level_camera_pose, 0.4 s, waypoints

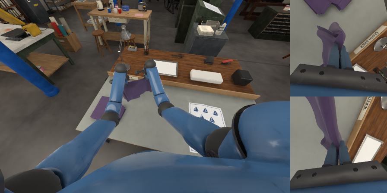R 6 621 631, -13 92 36, -34 -38 86, 11. L -177 621 558, -10 96 27, -36 -29 89, 7. Base. Head -11 55. Camera 1755, 0 82 57, 100 0 0
R501655408487592536466462586011 L456655389490596527464471589007 B500500500 E500500

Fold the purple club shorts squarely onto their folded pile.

R494655404491593537478462590006 L446655392492593535477464591005
